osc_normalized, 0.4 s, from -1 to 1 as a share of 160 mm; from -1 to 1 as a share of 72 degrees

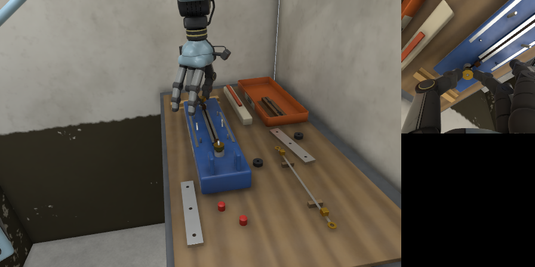R 752 116 112, 0 0 -100, -98 -21 0, 19, tips 0 -23 175, 30 96 176, 0 19 177, -30 96 176. Camera 195 -492 455, 57 65 -50, 72 -69 -7

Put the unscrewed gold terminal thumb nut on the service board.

[0.001, 0.000, 0.030, 0.000, 0.000, 0.000, 0.95, 0.000, 0.000, 0.000, 0.000, 0.000, 0.000, 0.000, 0.000, 0.000, 0.000, 0.000, 0.000]
